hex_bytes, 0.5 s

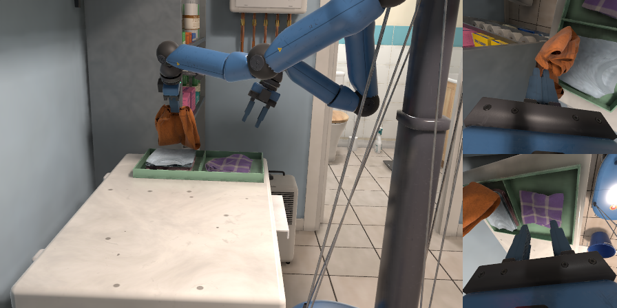R 75 343 1540, -41 90 -13, 91 41 -4, 37. L -182 308 1563, 2 85 53, -3 53 -85, 4. Base. Camera 502, 1 29 96, 100 -2 0

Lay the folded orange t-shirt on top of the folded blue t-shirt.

8008008008008008009AF7FE7DE87488A7F7807FFF800800800
